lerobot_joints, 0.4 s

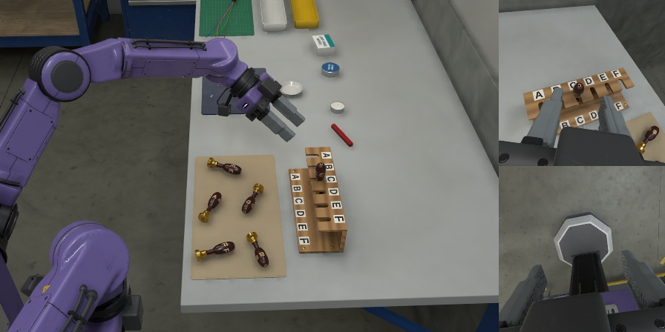R joints 144 27 76 104 102 112 -144, 357 -41 1109, 0 0 -100, 0 -100 0, 94. L joints 151 38 -17 68 53 -59 -70, 639 520 1052, 74 -36 -57, -44 -90 0, 46. Torso joints 655. Base. Camera 536 -476 1867, 1 73 -68, 100 -1 0
{"right_j1.pos": 144.0, "right_j2.pos": 27.1, "right_j3.pos": 76.3, "right_j4.pos": 104.4, "right_j5.pos": 102.1, "right_j6.pos": 112.1, "right_j7.pos": -144.5, "right_grip.pos": 100, "left_j1.pos": 150.8, "left_j2.pos": 37.9, "left_j3.pos": -17.2, "left_j4.pos": 67.7, "left_j5.pos": 52.8, "left_j6.pos": -59.2, "left_j7.pos": -70.2, "left_grip.pos": 49, "t1.pos": 654.5, "forward.pos": 0.0, "left.pos": 0.0, "turn_left.pos": 0.0}

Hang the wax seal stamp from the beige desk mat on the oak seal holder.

{"done": true}
